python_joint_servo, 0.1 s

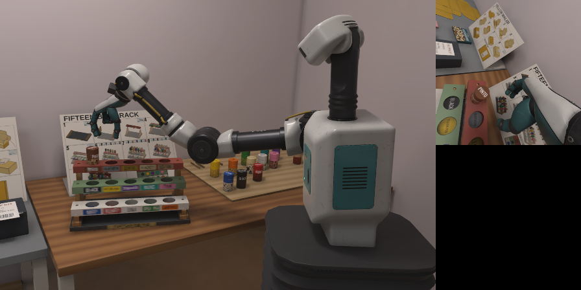R joints 77 11 60 -3 -96 9, 690 -355 243, 0 0 -100, 94 -33 0, 56, tips 15 11 124, 24 82 125, 7 82 125, -10 40 66, -21 39 59. Torso joints 290. Base. Camera 307 974 612, 1 -96 -28, -100 -2 4
arm.servo_j([1.336, 0.188, 1.045, -0.044, -1.667, 0.158])
arm.gripper.move(0.056)
arm.move_thumb(0.015, 0.011, 0.124)
arm.move_index(0.024, 0.082, 0.125)
arm.move_middle(0.007, 0.082, 0.125)
arm.move_ring(-0.010, 0.040, 0.066)
arm.move_little(-0.021, 0.039, 0.059)
torso.move(0.290)
base.move(0.000, 0.000, 0.000)

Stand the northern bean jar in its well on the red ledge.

arm.servo_j([1.333, 0.190, 1.053, -0.037, -1.670, 0.160])
arm.move_index(0.024, 0.083, 0.125)
arm.move_little(-0.021, 0.039, 0.060)
base.move(-0.020, -0.024, -0.070)
